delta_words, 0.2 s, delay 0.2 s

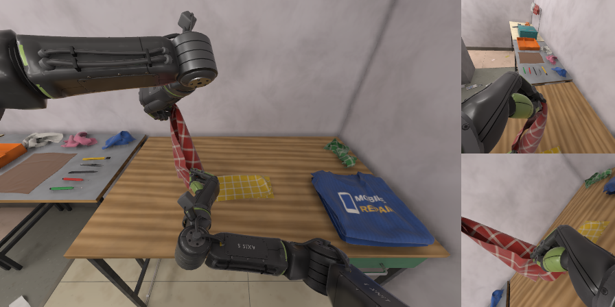R -112 361 396, -61 6 79, 79 -1 61, 0, tips 12 45 124, 22 47 125, 3 52 127, -12 47 122, -28 49 109. L -168 173 464, -2 70 72, 100 1 3, 0, tips 13 -47 122, 22 -49 125, 4 -48 126, -13 -47 122, -27 -49 109. Base. Head 0 36. Camera 1405, 0 59 81, 100 0 0

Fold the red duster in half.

R right 41 up 13 near 9 tipnear 5 ccw 11 tipright 5t509539476i496478488m502485492r500500500l500500500 L left 17 down 19 near 4 tipnear 10 cw 2t508466478i496524487m501512493r500500500l500500500 B500500500 E500501
